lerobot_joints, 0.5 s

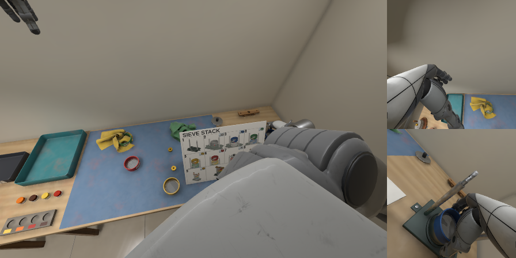R joints -45 41 24 97 42 -33 6, 152 -763 60, -7 -13 -99, 88 -47 0, 90, tips 10 -1 134, 25 105 135, 7 105 135, -11 102 131. L joints 106 29 -61 83 71 -97 73, 692 -61 670, 0 0 -100, -100 0 0, 104, tips 9 10 133, 25 -112 135, 6 -113 135, -11 -113 131. Torso joints 891. Base. Head -43 52. Camera 108 -56 783, 45 -43 -79, -69 -73 0
{"right_j1.pos": -45.4, "right_j2.pos": 41.1, "right_j3.pos": 23.6, "right_j4.pos": 96.9, "right_j5.pos": 41.8, "right_j6.pos": -33.2, "right_j7.pos": 6.0, "right_grip.pos": 87, "right_thumb_x.pos": 10.2, "right_thumb_y.pos": -0.9, "right_thumb_z.pos": 133.9, "right_index_x.pos": 25.3, "right_index_y.pos": 104.7, "right_index_z.pos": 135.2, "right_middle_x.pos": 6.8, "right_middle_y.pos": 105.3, "right_middle_z.pos": 135.4, "right_ring_x.pos": -11.3, "right_ring_y.pos": 101.6, "right_ring_z.pos": 131.5, "left_j1.pos": 106.4, "left_j2.pos": 29.3, "left_j3.pos": -61.2, "left_j4.pos": 83.1, "left_j5.pos": 71.1, "left_j6.pos": -97.4, "left_j7.pos": 73.2, "left_grip.pos": 100, "left_thumb_x.pos": 8.8, "left_thumb_y.pos": 9.9, "left_thumb_z.pos": 133.1, "left_index_x.pos": 24.9, "left_index_y.pos": -112.4, "left_index_z.pos": 134.9, "left_middle_x.pos": 6.5, "left_middle_y.pos": -112.6, "left_middle_z.pos": 135.3, "left_ring_x.pos": -11.3, "left_ring_y.pos": -113.2, "left_ring_z.pos": 131.3, "t1.pos": 890.8, "forward.pos": 0.0, "left.pos": 0.0, "turn_left.pos": 0.0, "pan.pos": -43.4, "tilt.pos": 51.6}

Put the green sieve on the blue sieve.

{"right_j1.pos": -46.7, "right_j2.pos": 41.7, "right_j3.pos": 24.7, "right_j4.pos": 99.0, "right_j5.pos": 42.2, "right_j6.pos": -34.4, "right_j7.pos": 6.9, "right_grip.pos": 86, "right_thumb_x.pos": 10.1, "right_thumb_y.pos": -1.8, "right_thumb_z.pos": 133.9, "right_index_x.pos": 24.3, "right_index_y.pos": 103.3, "right_index_z.pos": 135.2, "right_middle_x.pos": 6.8, "right_middle_y.pos": 103.3, "right_middle_z.pos": 135.5, "right_ring_x.pos": -11.2, "right_ring_y.pos": 103.5, "right_ring_z.pos": 131.4, "left_j1.pos": 106.4, "left_j2.pos": 29.3, "left_j3.pos": -61.1, "left_j4.pos": 83.2, "left_j5.pos": 71.1, "left_j6.pos": -97.4, "left_j7.pos": 73.2, "left_grip.pos": 100, "left_thumb_x.pos": 8.8, "left_thumb_y.pos": 9.9, "left_thumb_z.pos": 133.1, "left_index_x.pos": 24.9, "left_index_y.pos": -112.4, "left_index_z.pos": 134.9, "left_middle_x.pos": 6.5, "left_middle_y.pos": -112.6, "left_middle_z.pos": 135.3, "left_ring_x.pos": -11.3, "left_ring_y.pos": -113.2, "left_ring_z.pos": 131.3, "t1.pos": 890.9, "forward.pos": 0.0, "left.pos": 0.0, "turn_left.pos": 0.0, "pan.pos": -43.4, "tilt.pos": 51.6}
